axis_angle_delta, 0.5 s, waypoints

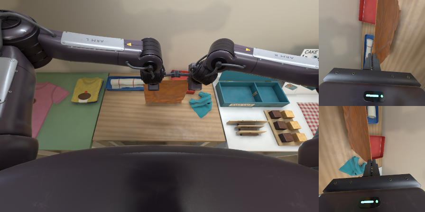R 530 -154 265, 55 1 -83, 83 1 55, 2. L 528 24 265, 56 0 -83, -83 -1 -56, 2. Base. Head 0 62. Camera 120 -2 757, 47 0 -88, 0 -100 0

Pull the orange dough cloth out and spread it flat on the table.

right position: 2.0 0.2 2.4; rotation: 0.00 -0.99 -0.16 3.5; gripper: 0.0
left position: 2.3 0.2 2.5; rotation: 0.10 -0.99 -0.11 3.5; gripper: 0.0
base: 0.0 0.0 0.0
head: 0.0 -0.1
